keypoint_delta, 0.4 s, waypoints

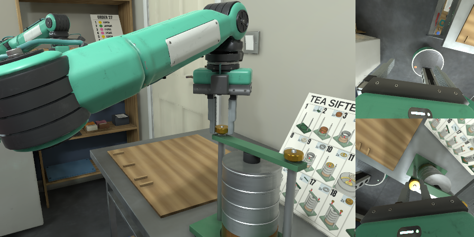R 88 182 595, 0 100 0, 96 0 -30, 26. L -475 144 1244, 0 100 0, 51 0 -86, 110. Base. Camera 419, -1 26 97, 100 2 0

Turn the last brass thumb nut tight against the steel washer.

R501500501536500507462501496 L500500500 B500500500
